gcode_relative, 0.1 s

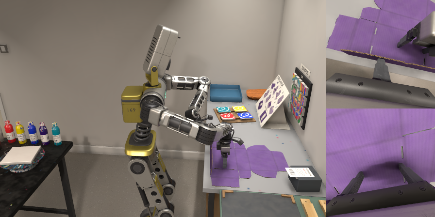R 439 -103 15, 1 0 -100, -6 -100 0, 99. L 361 20 63, 50 -3 -86, -6 -100 0, 0. Base. Camera 219 -1530 961, -7 91 -40, 100 7 -3

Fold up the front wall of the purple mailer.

T1 G91 G1 X0.0 Y0.0 Z0.0 A0.0 B0.0 C0.0 S99.7
T2 G91 G1 X-9.5 Y2.8 Z0.7 A0.0 B2.8 C0.0 S0.3
